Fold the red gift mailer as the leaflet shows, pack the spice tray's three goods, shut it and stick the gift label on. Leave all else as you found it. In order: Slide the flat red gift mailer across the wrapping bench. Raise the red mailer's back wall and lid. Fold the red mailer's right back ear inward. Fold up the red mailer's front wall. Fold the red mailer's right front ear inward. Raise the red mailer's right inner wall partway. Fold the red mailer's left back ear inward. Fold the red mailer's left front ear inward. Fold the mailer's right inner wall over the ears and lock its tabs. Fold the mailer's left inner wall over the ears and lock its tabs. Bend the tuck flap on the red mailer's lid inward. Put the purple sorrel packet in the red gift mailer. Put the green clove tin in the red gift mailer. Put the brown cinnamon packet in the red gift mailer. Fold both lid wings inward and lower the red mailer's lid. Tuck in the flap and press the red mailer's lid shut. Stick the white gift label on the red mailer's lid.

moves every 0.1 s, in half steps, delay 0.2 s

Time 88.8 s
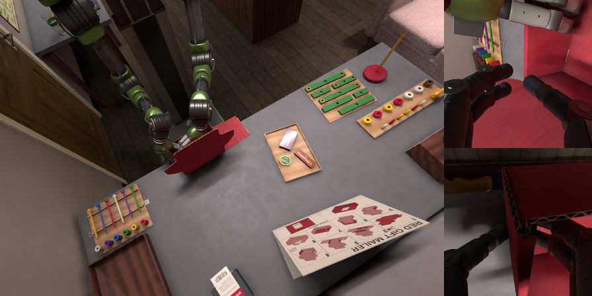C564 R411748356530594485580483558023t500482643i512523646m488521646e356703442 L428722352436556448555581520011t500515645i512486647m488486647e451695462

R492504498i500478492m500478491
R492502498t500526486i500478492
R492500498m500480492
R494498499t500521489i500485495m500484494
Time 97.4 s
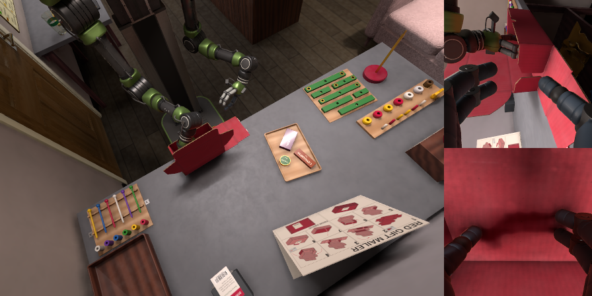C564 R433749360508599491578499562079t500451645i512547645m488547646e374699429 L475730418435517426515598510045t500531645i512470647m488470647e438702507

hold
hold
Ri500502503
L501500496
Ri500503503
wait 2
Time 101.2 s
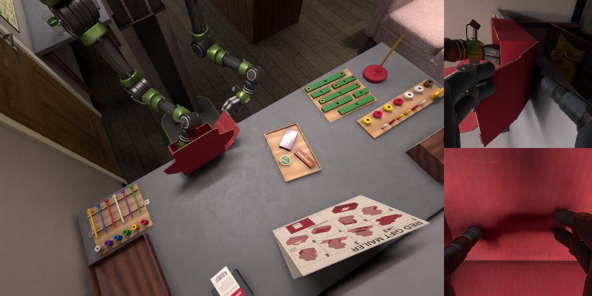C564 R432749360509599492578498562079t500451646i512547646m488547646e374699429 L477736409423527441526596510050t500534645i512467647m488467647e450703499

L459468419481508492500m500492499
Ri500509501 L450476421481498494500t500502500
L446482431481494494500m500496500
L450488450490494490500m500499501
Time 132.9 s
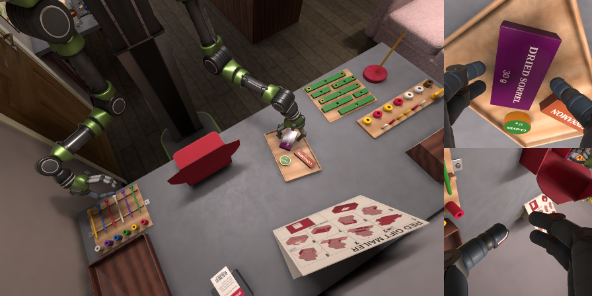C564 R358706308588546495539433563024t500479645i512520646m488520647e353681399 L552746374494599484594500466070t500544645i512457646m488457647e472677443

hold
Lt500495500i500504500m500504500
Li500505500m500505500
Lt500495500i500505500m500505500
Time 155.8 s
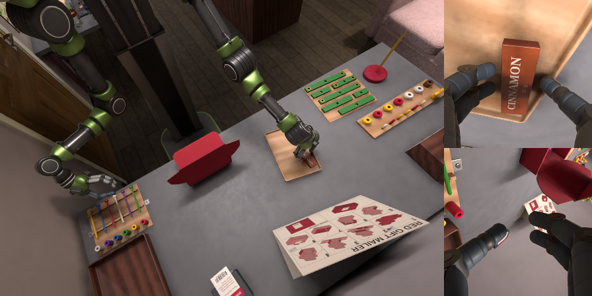C564 R358706308588546495539433563024t500479645i512520646m488520647e353681399 L568747352508599485586500551047t500533646i512468646m488468647e497654409

Lt500496500i500504501m500504500
Lt500495500m500505500
Lt500495500m500505500
L499502504t500495500i500505500m500505500
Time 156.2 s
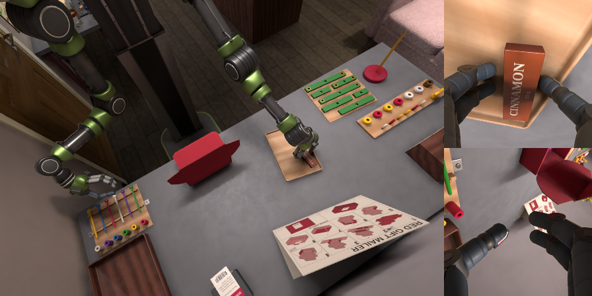C564 R358706308588546495539433563024t500479645i512520646m488520647e353681399 L568749352509599485586500551046t500532646i512469646m488469647e498652408

Lt500495500i500506500m500505500
Lt500495500m500505500
Lt500499500m500502500
Li500505500m500500499
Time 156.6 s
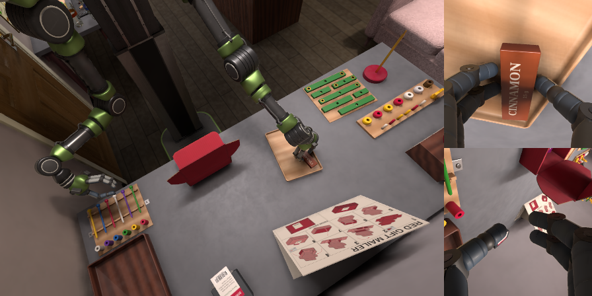C564 R358706308588546495539433563024t500479645i512520646m488520647e353681399 L568749352508599485586500551036t500526646i512471647m488475647e498652408

Li500505500
Li500505500
Li500505500
Li500505500m500500501
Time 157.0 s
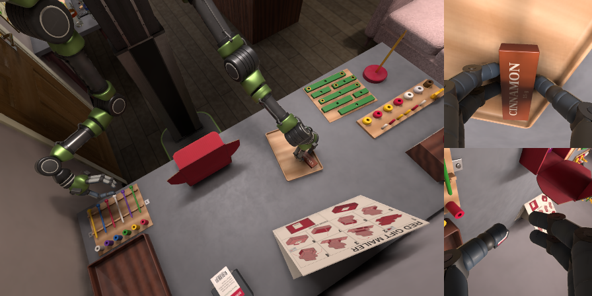C564 R358706308588546495539433563024t500479645i512520646m488520647e353681399 L568749352508599485586500551035t500526646i512473647m488475647e498651408

Lt500499500i500501500
Lt500495498i500503499m500502499
Lt500492498i500506499m500505499
Lt500490497i500508498m500507498
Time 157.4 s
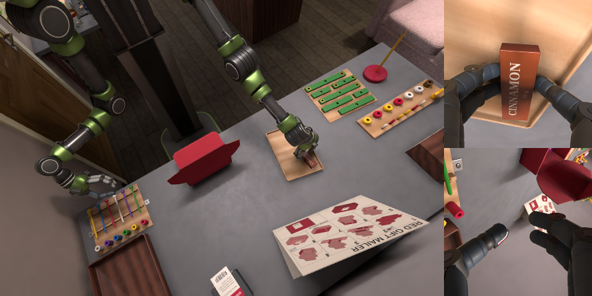C564 R358706308588546495539433563024t500479645i512520646m488520647e353681399 L568749352508599485586500551034t500526646i512474647m488474647e498651408

Lt500492498
Li500509498
hold
hold
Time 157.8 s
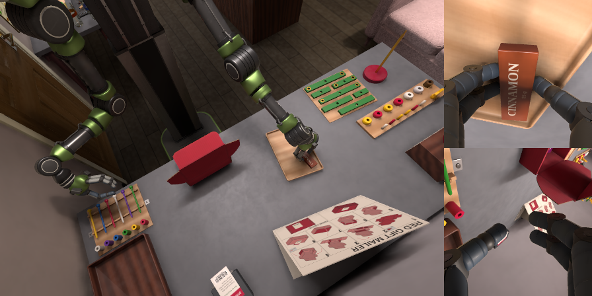C564 R358706308588546495539433563024t500479645i512520646m488520647e353681399 L568749352508599485586500551031t500523645i512474646m488475646e498651408

L499470504i500508499
L497440505
L491410504t500494499i500507499m500506499
L464394513t500495499i500506499m500505499
L434392520t500494498i500507498
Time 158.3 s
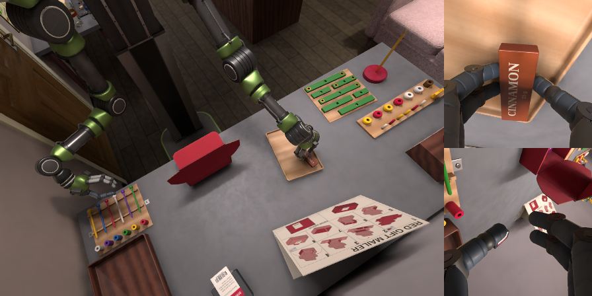C564 R358706308588546495539433563024t500479645i512520646m488520647e353681399 L569744352509599485586500551031t500523645i512475647m488475646e496655410

L399414529t500492497m500506498
L373442535i500507498
L356468540t500492498
L349482542
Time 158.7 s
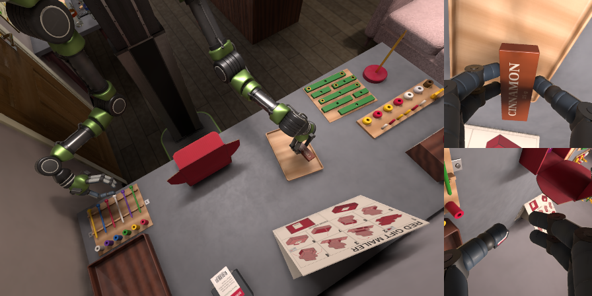C564 R358706308588546495539433563024t500479645i512520646m488520647e353681399 L561731354509598485586500551031t500524645i512475647m488475646e486666419

L349488544
L347490544500502500500
L347492544
L347492544
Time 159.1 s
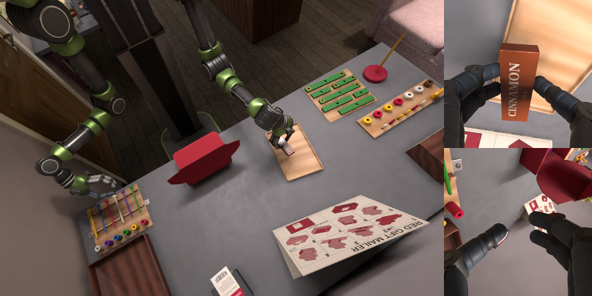C564 R358706308588546495539433563024t500479645i512520646m488520647e353681399 L537726360509598485586500551031t500524645i512475646m488476646e471675431

L349492544
L349492544
L349492544
L349492542
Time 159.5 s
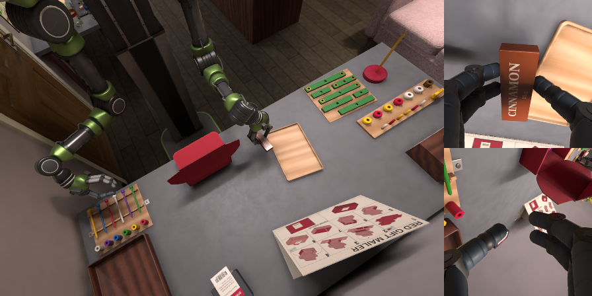C564 R358706308588546495539433563024t500479645i512520646m488520647e353681399 L513725367510598485587499550031t500524645i512475646m488476646e460679444

L349492536500502502500
L346494527
L347496507494508501500
L350496483486514499500
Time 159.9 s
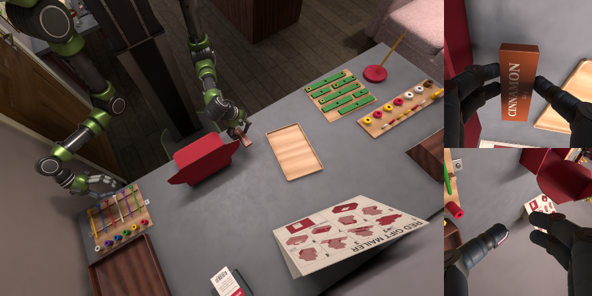C564 R358706308588546495539433563024t500479645i512520646m488520647e353681399 L490724373510598485587499550031t500524645i512475646m488476646e453681455

L356498458482518500500
L360500436479518502500
L363500425481516504500
L367502417482514506500
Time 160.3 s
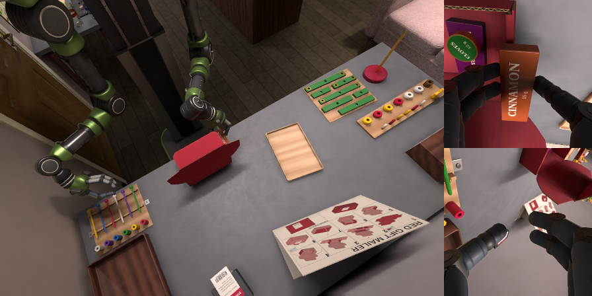C564 R358706308588546495539433563024t500479645i512520646m488520647e353681399 L468723370510597478590501544031t500524645i512475646m488476646e453681460

L367504417486512507500
L372514420490508508500
L396546434500500508500
L423584450513490505500
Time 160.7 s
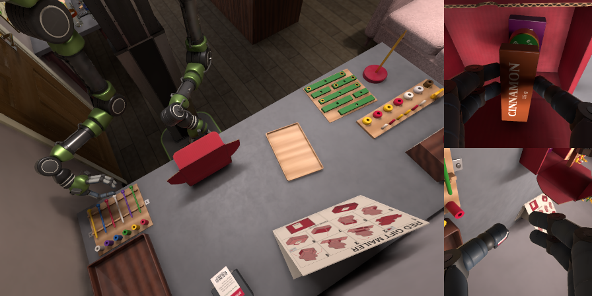C564 R358706308588546495539433563024t500479645i512520646m488520647e353681399 L447724357506595469593507537031t500524645i512475646m488476646e451681452

L456620470524480501500
L477634485529476496500
L491612496526480495500
L498578502
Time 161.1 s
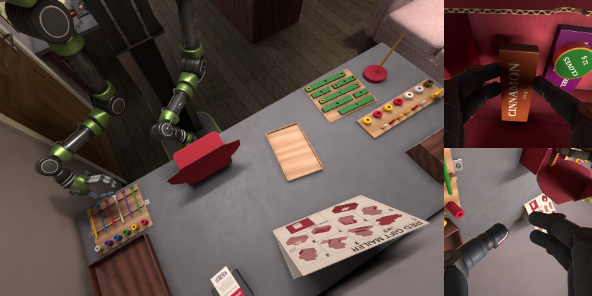C564 R358706308588546495539433563024t500479645i512520646m488520647e353681399 L435737349505597476590506543031t500524645i512475646m488476646e446678438

L501540504
hold
Lt500495499i500506499m500503500
hold
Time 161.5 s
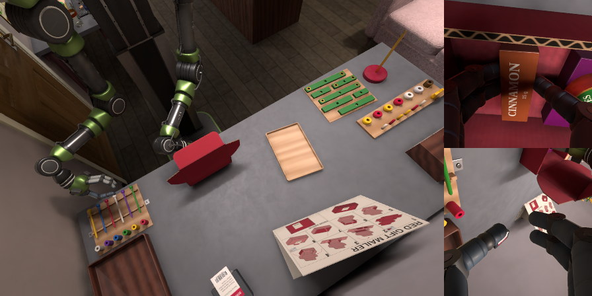C564 R358707308588546495539432563024t500479645i512520646m488520647e353681399 L435749349509599485587500549031t500524645i512475646m488476646e442675428

L502502502
Lm500504499
R502498502t500496500i500504500m500504500 Lt500495499i500504499m500503499
R511496505t500487500i500513500m500513500 Lt500498500i500501500m500501500
R523492505500500502500t500480500i500520500m500520500 Lt500501500i500499500m500499500
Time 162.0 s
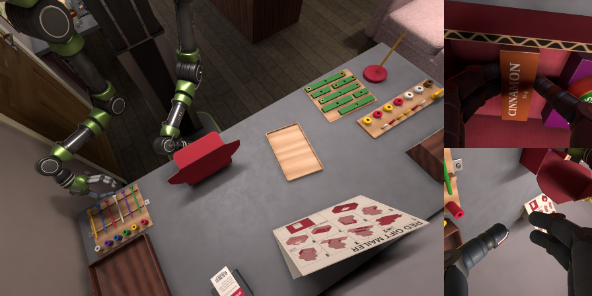C564 R358707308588546495539432563024t500479645i512520646m488520647e353681399 L435749349508599485587500549032t500524645i512475646m488476647e442675428

R538488506499498504500t500476500i500524500m500524500 Lt500502500i500498500m500497500
R547486508 Lt500503500i500496500m500496500
R554484508497498503500 Lt500504500i500495501m500495500
R557482509497498503500 L502496502t500506500i500493501
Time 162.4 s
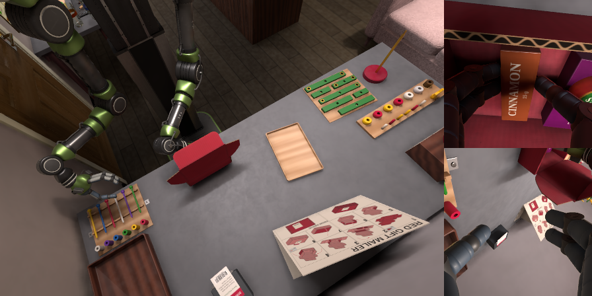C564 R361706309588547496539433563067t500457646i512541647m488541647e354681400 L435749349508599485587500549035t500526646i512474646m488474647e442675428

R557482509497498503500 L501474504496504501500t500504500i500492501
R557484509497498503500 L501446504489506502500i500492501
R557482509497498503500 L501410504481514504500i500498500
R559482511497496503500 L505386507474520505500i500502500
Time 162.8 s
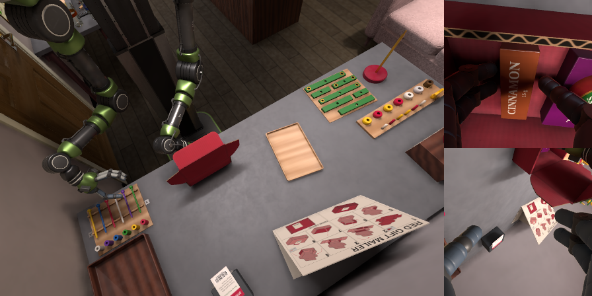C564 R369703309587549496540434564079t500451646i512547647m488547647e356681403 L435748349508598485587501548045t500531646i512468647m488470647e442675429

R559482511 L522378519472522504500
R559484509499498504500 L546386535477518503500
R559484509499498504500 L575416551485506505500
R559484509499498504500 L598450567494496509500t500504500i500497500m500496500
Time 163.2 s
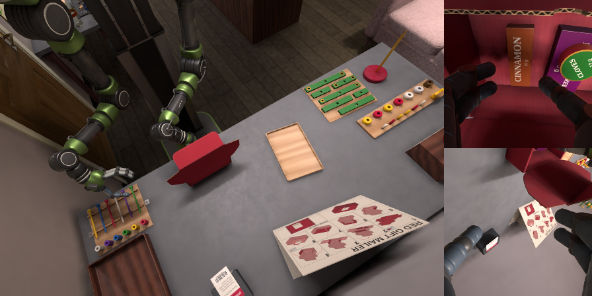C564 R378701311586551497540436566079t500451646i512547647m488547647e356681406 L436732350504596472592508539046t500532646i512468647m488470647e445678438

R559484509497498503500 L614476576495494513500t500513500i500488500m500487500
R557482509497498503500 L621492582492496519500t500517500i500484500m500483500
R557482509497498503500 L623498585481502520500
R557482509497498503500 L623498585473508521500
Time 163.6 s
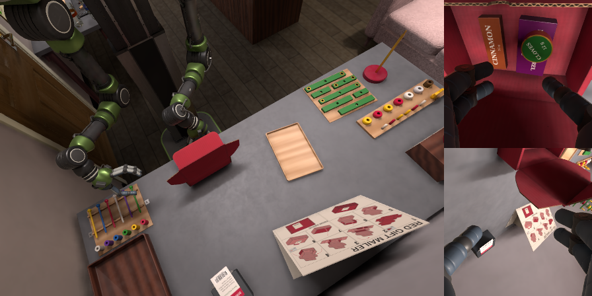C564 R387699311585553498541437566079t500451646i512547647m488547647e357681407 L450723359498594467591515539059t500539646i512463647m488463647e451681452

R557484509497496503500 L622486576467512519500
R557484509497496503500 L620470559463514518500
R558484507499496504500 L605442525461514518500
R558484507499498504500 L588420489461514518500i500499500
